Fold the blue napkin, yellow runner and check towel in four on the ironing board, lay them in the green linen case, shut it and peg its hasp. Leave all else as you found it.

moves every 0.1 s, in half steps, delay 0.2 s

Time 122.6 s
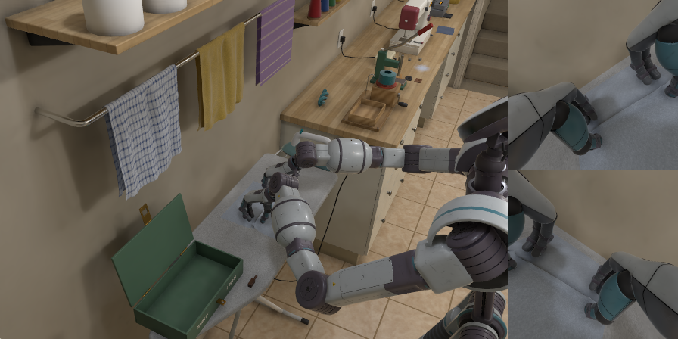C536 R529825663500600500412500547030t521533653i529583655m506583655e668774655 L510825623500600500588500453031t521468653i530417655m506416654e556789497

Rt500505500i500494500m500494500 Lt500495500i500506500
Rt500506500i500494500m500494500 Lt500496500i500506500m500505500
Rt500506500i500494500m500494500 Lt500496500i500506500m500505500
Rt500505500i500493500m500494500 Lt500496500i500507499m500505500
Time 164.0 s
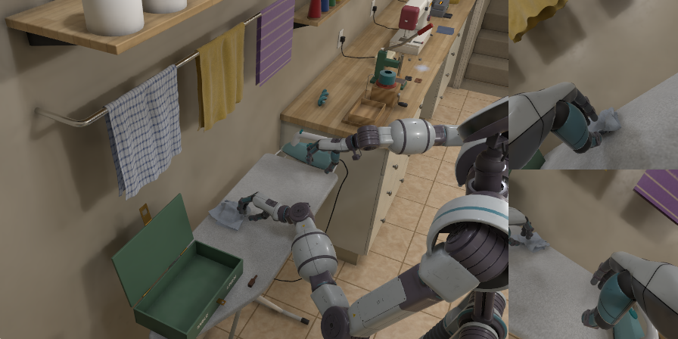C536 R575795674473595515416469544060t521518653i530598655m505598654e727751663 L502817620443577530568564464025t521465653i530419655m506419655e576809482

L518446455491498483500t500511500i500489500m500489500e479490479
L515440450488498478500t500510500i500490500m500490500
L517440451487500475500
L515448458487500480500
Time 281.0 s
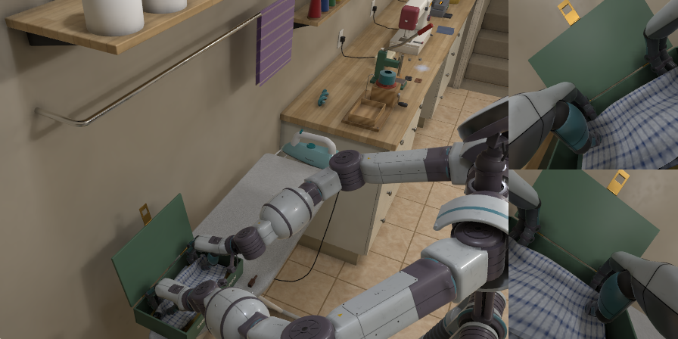C536 R458819556468593517417463543026t521535653i530581654m506581655e588752603 L435819508467593517582537457026t521465653i530418654m506419654e536727405

Rt500501500 Li500499500
Lt500496500i500501500m500501500
Lt501494499i500503499
R500498500 L500498500t501494499m500502499
R504486499 L504484499t500496499
R507470496499500498500 L509468497499500496500t500499500m500501500e497466495
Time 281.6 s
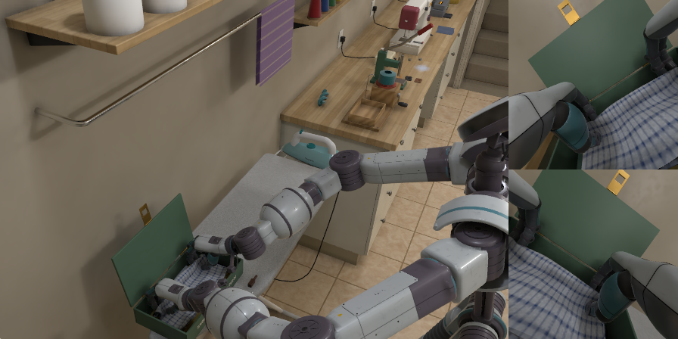C536 R458819556468593517417463543025t521535653i530581655m506581655e588752603 L435819508467593517582537457022t522462653i530420654m506420654e536727405

R512454493495500494500 L512452493496500493500t499506501i500498501m500499501
R514446494496500493500e497466518 L513446491494500492500
R511466497 L512466493
R505488497499500498500 Lm500499500
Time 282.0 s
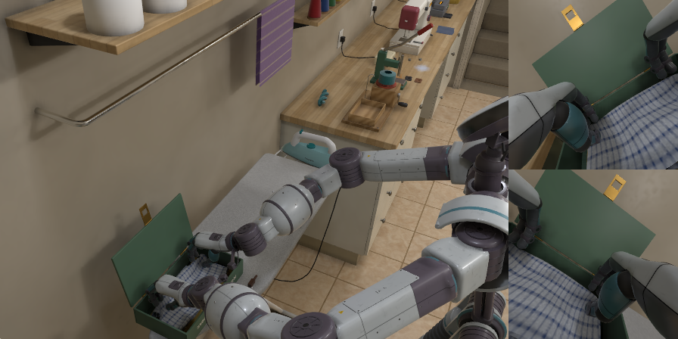C536 R459813555469594516417465543025t521536653i530581655m506581655e588750605 L436813508469594516583535457019t522460652i530421654m506421654e536721404

R501504498
hold
hold
hold
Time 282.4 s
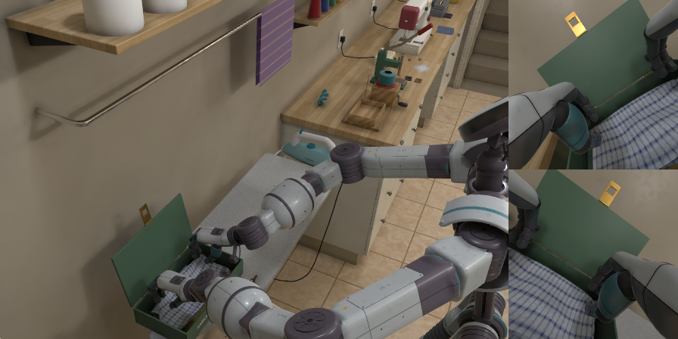C536 R462810554471595515416468544025t521536653i530581655m506581655e588747607 L438810507471595515584532456025t521465653i530420654m506419654e536717403

R517478493499500498500t500499500m500501500 L517478493499500498500t500501500i500498500m500499500
R532456484496500493500t500496500i500504500m500504500 L532456484496500493500t500505500i500495500m500495500
R546434478495500490500t500492500i500507500m500507500e503466526 L544434478495500488500i500495500
R557430477494500486500e502462528 L551426478493500488500
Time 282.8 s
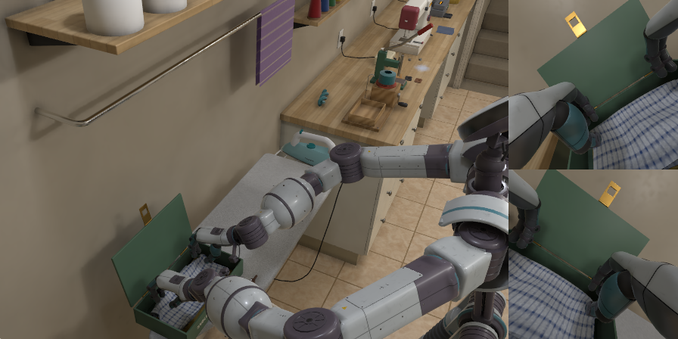C536 R461809554471595515416468544025t521536653i530581655m506581655e588747608 L438809507471595514584532456025t521465653i530420654m506419654e537716402

R567430485496500486500e508466536 L548420485495500490500
R574436497495500488500e518472545 L542420498497500491500
R583448515e528478559 L533420516
R591450525497502495500e537480565 L524416530500500500500
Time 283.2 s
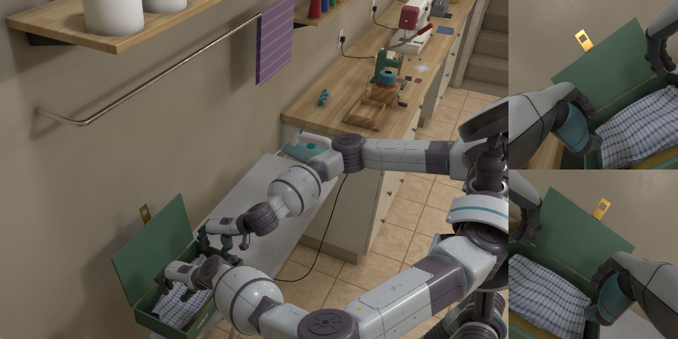C536 R474794549479597511414476545039t521528653i530588655m506588655e590740614 L448793502478597511586525455035t521470653i530415654m506414654e542706394

R599458532498502493500e543484567 L521416535
R598456534e545482566 L518412537501500502500
R595460537499500496500e549482567 L513414539501500502500
R592466542499500496500e553484566 L505422539501500504500
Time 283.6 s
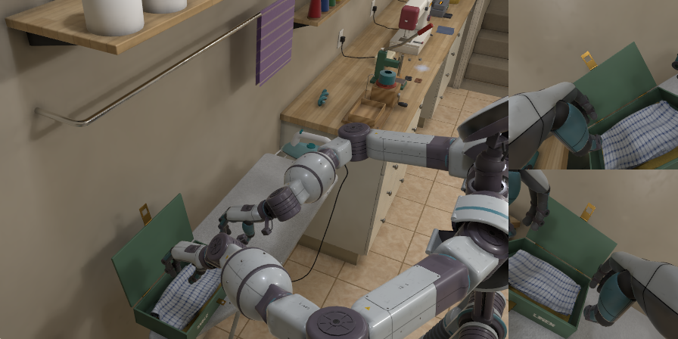C536 R489785552482598509413479546040t521528653i530588655m506588655e597736627 L454779506479597511586524455035t521470653i530415654m506414654e544701391

R586476555e560488566 L487428544503500505500
R579488565499500496500e569490569 L468432551504500507500
R572504580e579496572 L452442557503500509500
R567508589e588498570 L440444559505500510500
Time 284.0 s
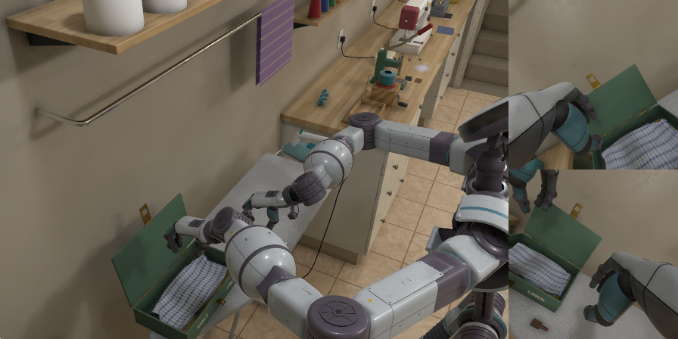C536 R511776562483598509413481546040t521528653i530588655m506588655e609733641 L455759515476596513585527456035t521470653i530415654m506414654e542695394

R566510593e594498568 L436446560505500510500
R565510590e600494563 L434444560507500512500
R565512588e603494560 L436446560507500512500
R564510586e603492554 L437448556507500512500e473482561
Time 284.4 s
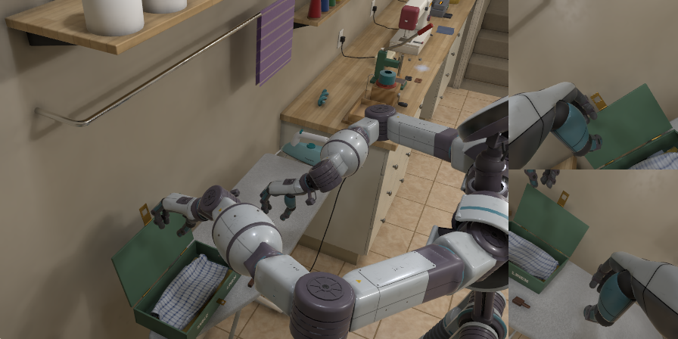C536 R526777579484598508413482546040t521528653i530588655m506588655e627732656 L443747527470594516584534456035t521470653i530415654m506414654e536691405

R553510572e590494542 L446458547505500510500
R540506556e569494527 L458466535503500509500
R521504529 L478482518
L493498504
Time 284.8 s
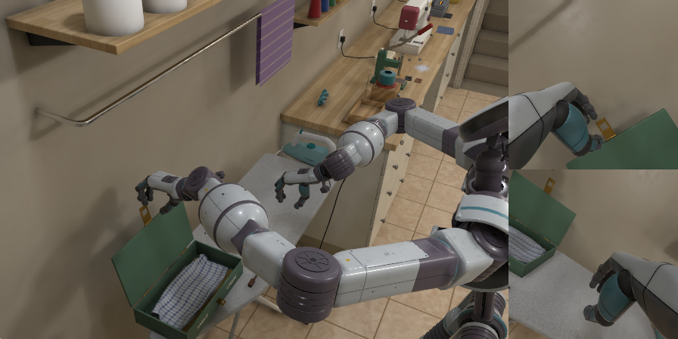C536 R538779595484598509413482546040t521528653i530588655m506588655e647731667 L432738538464591519581541458035t521470653i530414654m506414654e531687418

hold
hold
hold
R501500502
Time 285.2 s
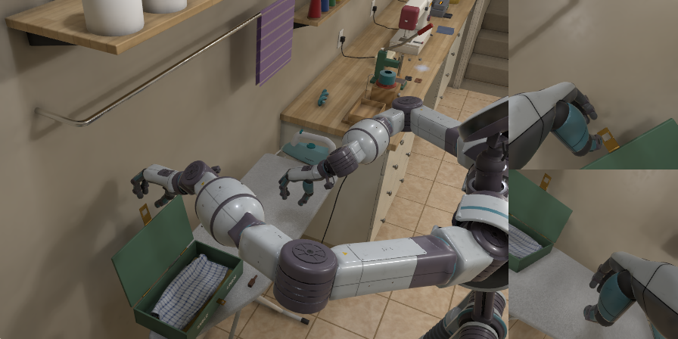C536 R541780600484598508413482546040t521528653i530588655m506588655e652731668 L428734542461590520580544458035t521470653i530414654m506414654e530686421

hold
R501500502 L499500502
hold
L500500500
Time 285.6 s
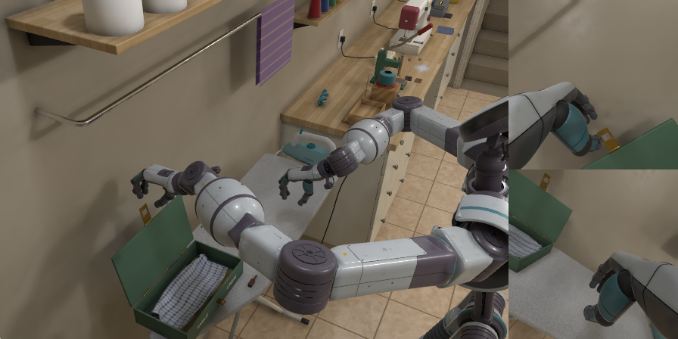C536 R541780600484598508413482546040t521528653i530588655m506588655e653731668 L428734542461590520580544458035t521470653i530414654m506414654e530686421

R500500500
hold
L495508503501500502500
L488526507503500505500
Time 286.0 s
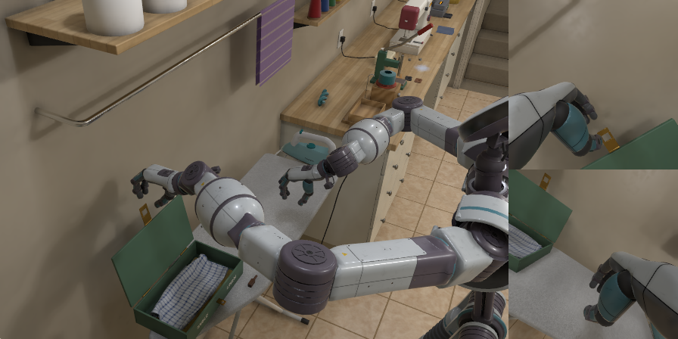C536 R541780600484598508413482546040t521528653i530588655m506588655e653731668 L428734542461590520580544458035t521470653i530414654m506414654e530686421

L480546511503500505500
L475558513504500507500
L478560512504500507500
L485558508503500505500e490536512
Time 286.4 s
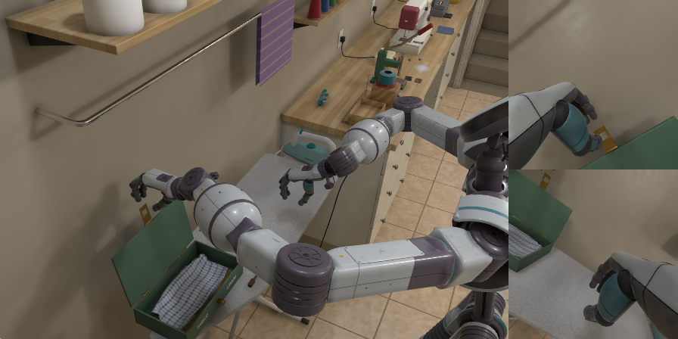C536 R542780600484598508413482546040t521528653i530588655m506588655e653731668 L425740543459588522578547459035t521470653i530414654m506414654e528690422

L497546503503500505500e494526505
L507534498e500522494
L522522490501500502500
L537508480503500505500
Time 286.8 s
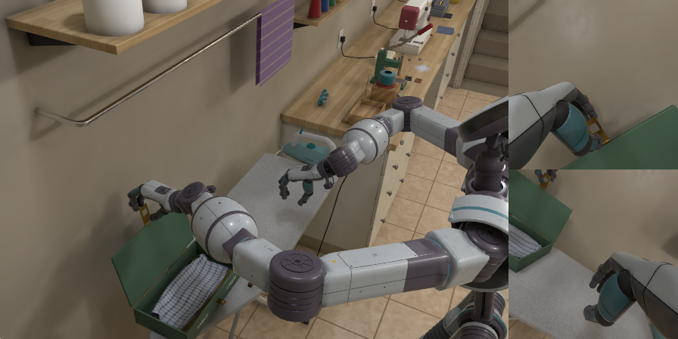C536 R541780600484598508413482546040t521528653i530588655m506588655e653731668 L422751545455586523577550460035t521470653i530414654m506414654e526697425

L557504469504500507500
L575502460507500511500e533526424
L587504453507500512500e539528418
L592512452506500514500e543532419
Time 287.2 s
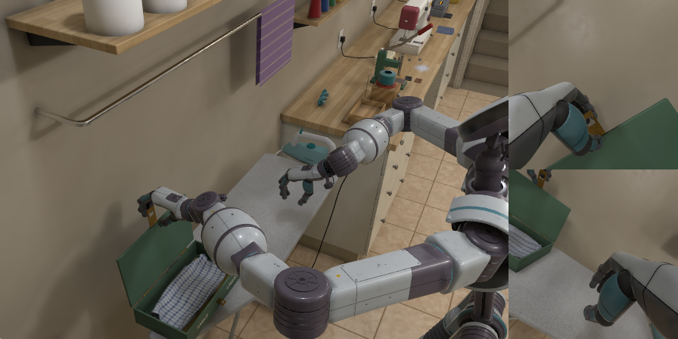C536 R541780600484598508413482546040t521528653i530588655m506588655e653731668 L431753540452584525574554461035t521470653i530414655m506414654e529702417

L591526454506502514500e543536425
L588532456509502513500e547536428
L587542455509500513500e544536438
L582548458509500513500e541534446
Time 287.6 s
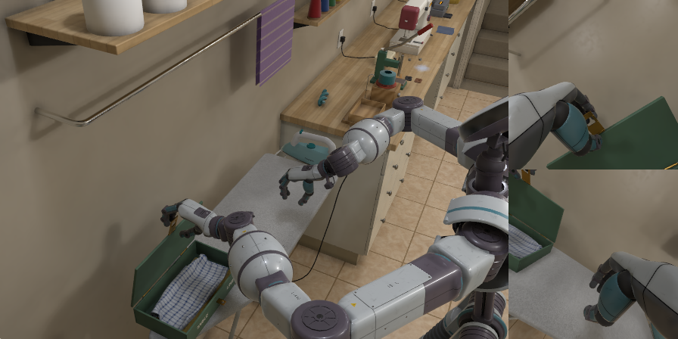C536 R542780600484598508413482546040t521528653i530588655m506588655e653731668 L450756531443577529568564464035t521470653i530414654m506414654e537708400

L579558461507500512500e537534455
L574564462506500514500e534534462
L569574464506500514500e528532471
L562580466509500513500t501499500e520532481
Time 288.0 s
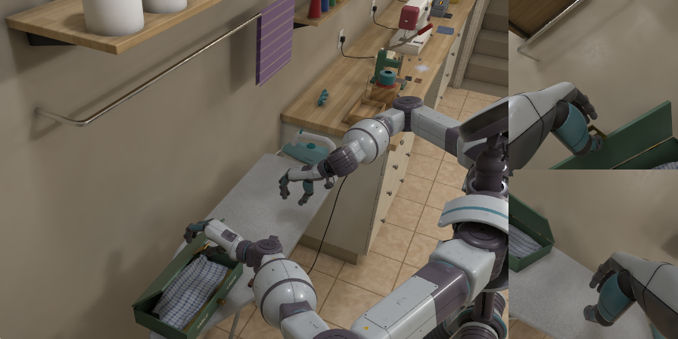C536 R542780600484598508413482546040t521528653i530588655m506588655e653731668 L466766522436569533562572468036t521470653i530414654m506414654e546715388

L555584470507500512500
L547584476507500512500
L537578482505500512500t500498500
L529574486505502510500
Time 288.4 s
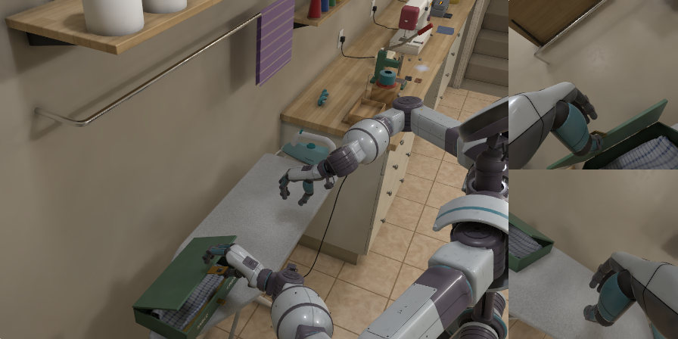C536 R542780600484598508413482546040t521528653i530588655m506588655e653731668 L479781515430561537554579472036t521471653i530414654m506414654e551722384

L521564492505502510500t500498500
L512554493503500509500t500498500e488526519
L507544496504498507500t500498500e487522521
L504536499504500507500e490520520
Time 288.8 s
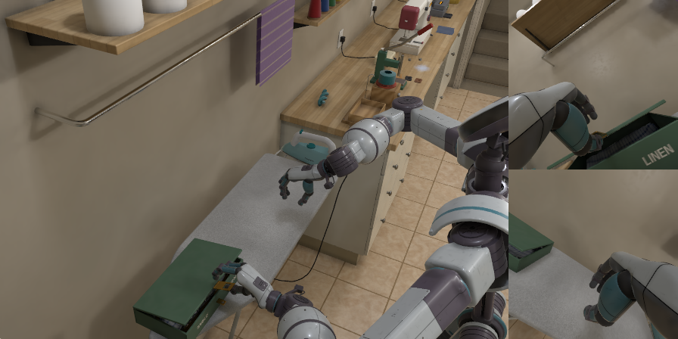C536 R541780600484598508413482546040t521528653i530588655m506588655e653731668 L484795513426554540548584475036t521470653i530414654m506414654e551730385

L502530499
L502526499t500498500
L503518497
L502510499
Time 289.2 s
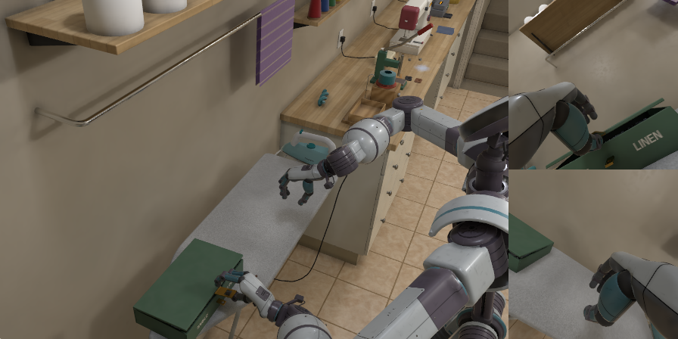C536 R541780600484598508413482546040t521528653i530588655m506588655e653730668 L485802512423550541544587477035t521470653i530414654m506414654e549734389

L502510501500498500500t500499500
L502510501
L500508500500500500500
L500506500
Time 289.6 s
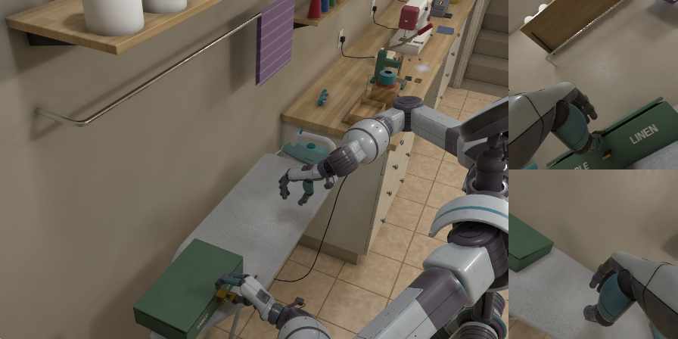C536 R541780600484598508413482546040t521528653i530588655m506588655e653731668 L485805512423550540544587477034t521469653i530414654m506414654e548736390

L501508498499500502500t500500499
L501508498
L500508500502500501500t500501500
L502508501502500501500
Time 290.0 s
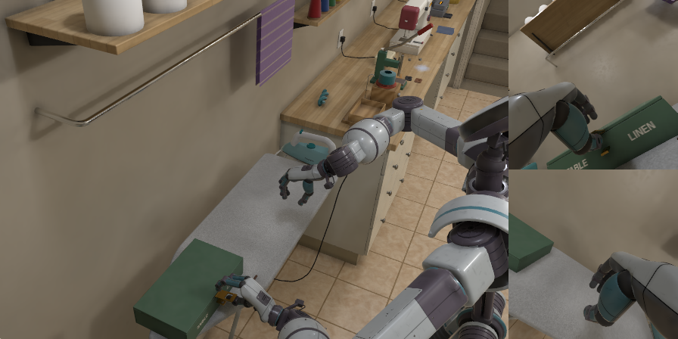C536 R542780600484598508413482546040t521528653i530588655m506588655e653731668 L485807512423549540543587477034t522469653i530414654m506414654e548737391

L502512499t500505500i500496500m500496500
L505514497t500508500i500493500m500493500
L507514498t500510500i500490500m500490500
L509516497t500511500i500489500m500489500
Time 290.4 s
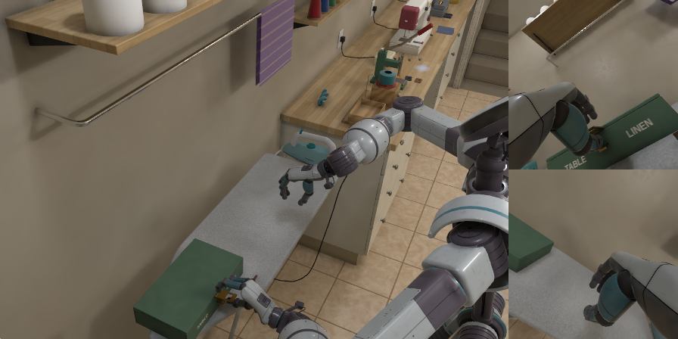C536 R541780600484598508413482546040t521528653i530588655m506588655e653731668 L486809512422548541543588478039t521472653i530412655m506412654e548738392

L509516497499500498500t500509500i500491500m500491500
L507516498i500495500m500495500
L507514498
L509516497e496502505
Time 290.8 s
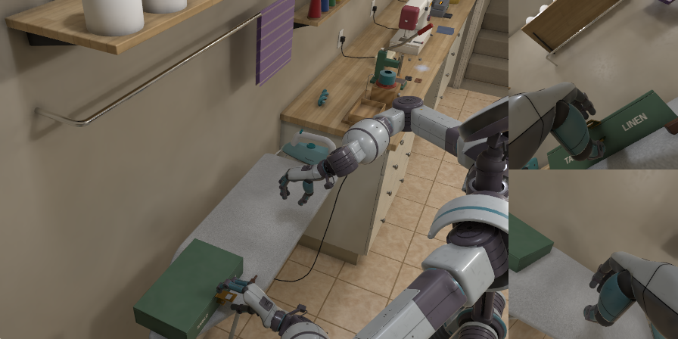C536 R541780600484598508413482546040t521528653i530588655m506588655e653731668 L488812511423549541544587477064t521484653i530400655m506400654e548739392

L509518497499500498500
L507516498
L507516498497500495500
L505516497497500495500
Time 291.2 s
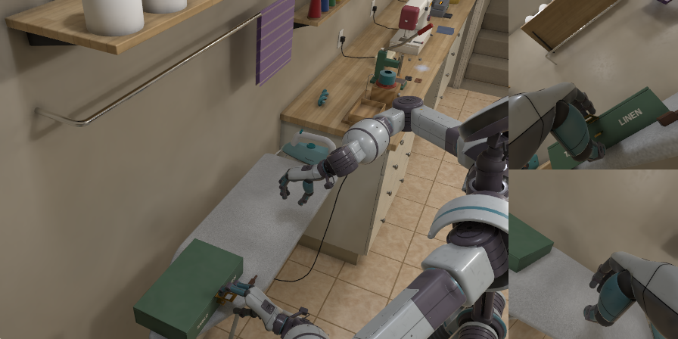C536 R541780600484598508413482546040t521528653i530588655m506588655e653731668 L489815510423550540545586477066t521485653i530399655m506399654e548740393

L505516497496500493500
L502518499496500493500
L498516499497500495500
L496516501497500495500
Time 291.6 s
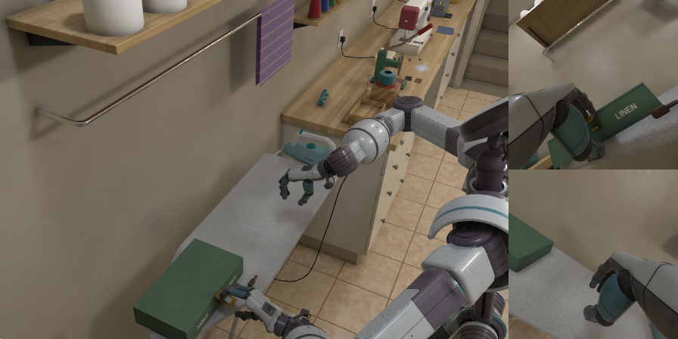C536 R542780600484598508413482546040t521528653i530588655m506588655e653731668 L490819510426554539548584475067t521485653i530398655m506398655e548741393

L495514503
L493510504499500498500m500502500
L493508504
L493504502m500501500
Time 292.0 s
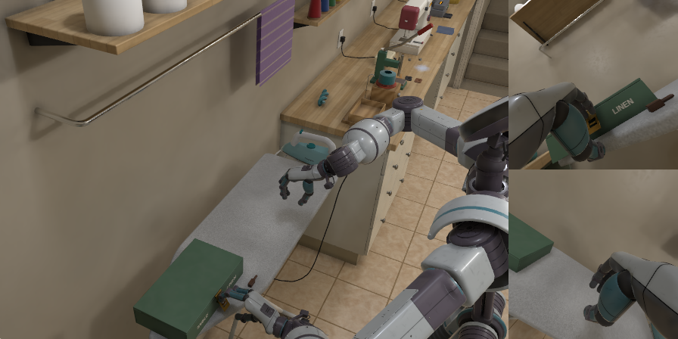C536 R542780600484598508413482546040t521528653i530588655m506588655e653731668 L490822510427557538550582474067t521485653i530398655m506398654e548741393

L495502503m500499500
Lm500499500
hold
hold
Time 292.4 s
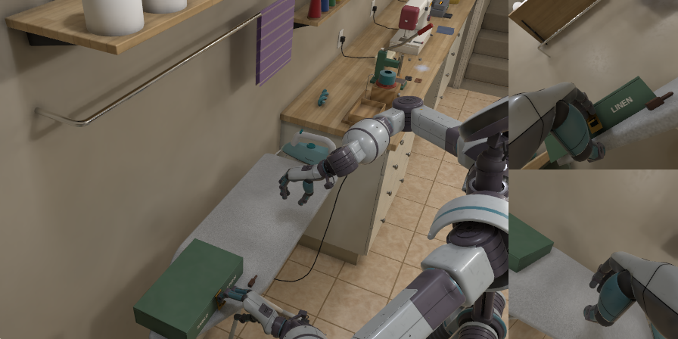C536 R542780600484598508413482546040t521528653i530588655m506588655e653731668 L489823511427557538550582474066t521486653i530399655m506399654e547742394

hold
hold
L499502498
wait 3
L498500501
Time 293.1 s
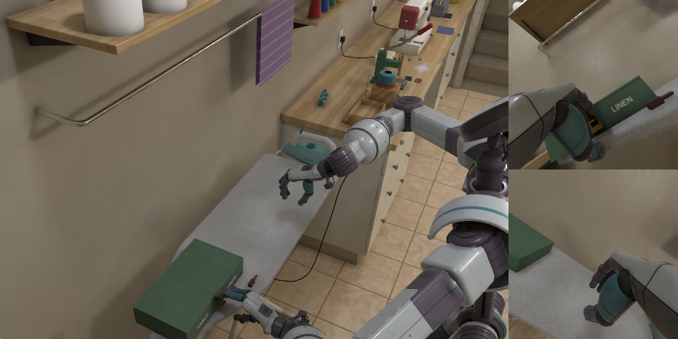C536 R542780600484598508413482546040t521528653i530588655m506588655e653731668 L489823510427557538550582474066t521486653i530399655m506399654e548742394

hold
L496500501
hold
L498500501
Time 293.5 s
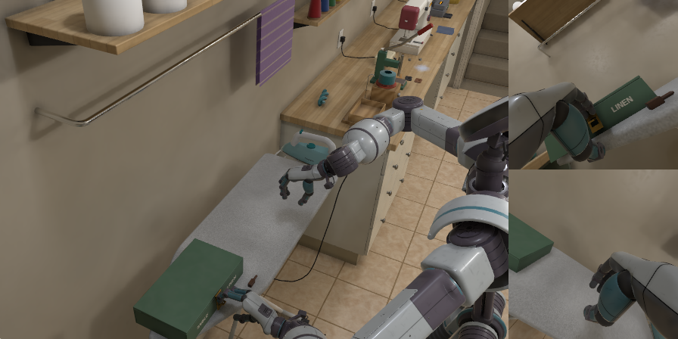C536 R542780600484598508413482546040t521528653i530588655m506588655e653731668 L488823511427557538550582474066t521486653i530399655m506399654e547742394

Li499499500
hold
Li500498500
hold
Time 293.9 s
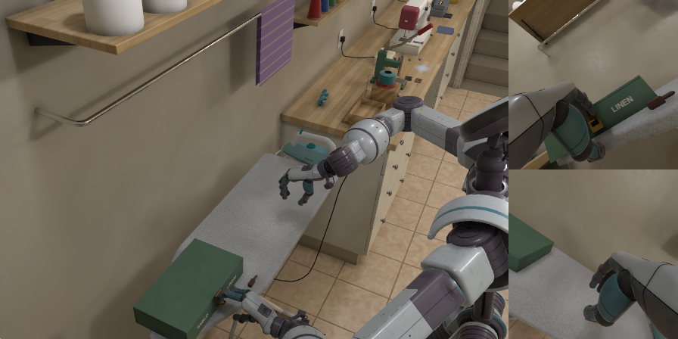C536 R542780600484598508413482546040t521528653i530588655m506588655e653731668 L488823511427557538550582474066t521486653i530400654m506399654e547742394

hold
L507494496
L517484493499500498500
L528470492495500490500e510470474
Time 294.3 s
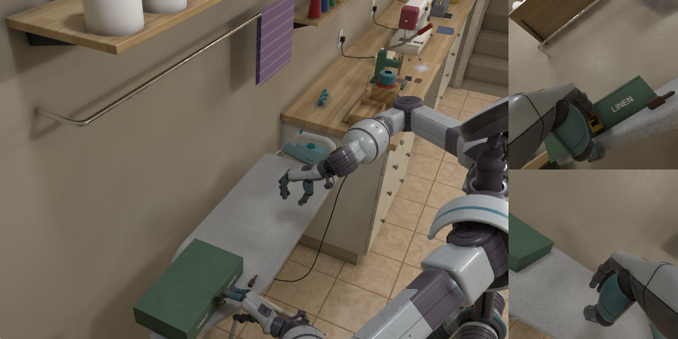C536 R541780600484598508413482546040t521528653i530588655m506588655e653731668 L488823511427557538550582474066t521486653i530399654m506399654e547742394

L532456497491500483500i500501500e512456466
L533448502487500473500e516448461
L533444508484500468500e517446463
L537442517483500466500
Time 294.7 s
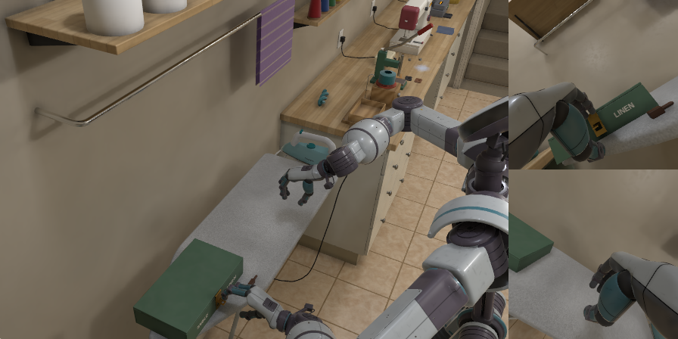C536 R541780600484598508413482546040t521528653i530588655m506588655e653731668 L494816509432565535557576470067t521486653i530398654m506399654e549736389

L538440526483500468500
L535452529486502471500
L529462529490502478500
L518478518493500488500
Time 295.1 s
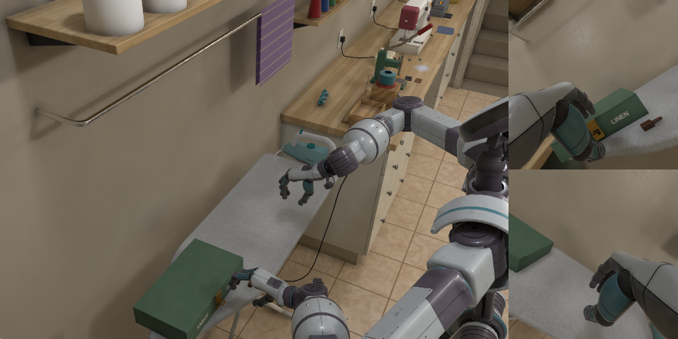C536 R542780600484598508413482546040t521528653i530588655m506588655e653731668 L501806512447580527572559463067t521486653i530399654m506399654e552727384

hold
hold
hold
hold
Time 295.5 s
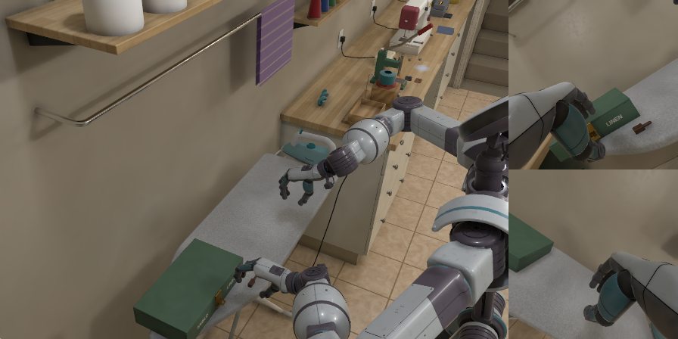C536 R541780600484598508413482546040t521528653i530588655m506588655e653731668 L506802516456587523577550460067t521486653i530399654m506399654e550724385

hold
Lt500503501i499496501m500506498
Lt500511501i497486501m500522487
Lt500519500i494482500m501538466
Lt500521498i493478497m502538453
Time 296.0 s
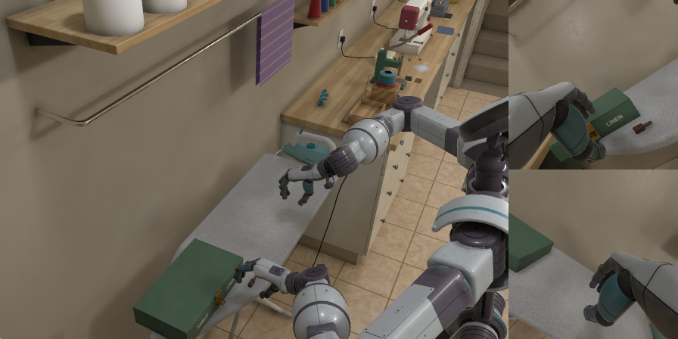C536 R541780600484598508413482546040t521528653i530588655m506588655e653731668 L506802516456587523577550460068t521488654i529396655m506403653e550724385

Lt500517498i497485498m500522458
Li497491498m501508474
Li498498499
Lm501500495
